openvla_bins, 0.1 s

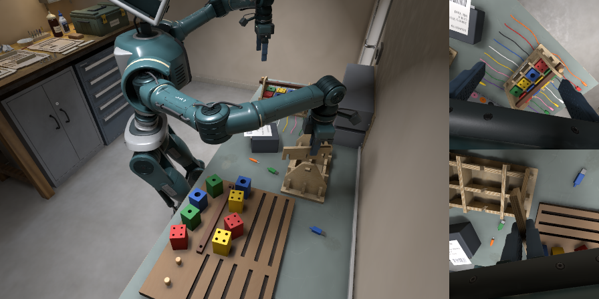R 270 1 826, 3 72 70, 0 70 -72, 8. L 156 -414 1154, 3 76 65, -8 -64 76, 110. Base. Camera 1599, -3 -76 -65

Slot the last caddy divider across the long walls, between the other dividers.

139 125 142 129 138 136 1 128 128 128 128 128 128 255 128 128 128
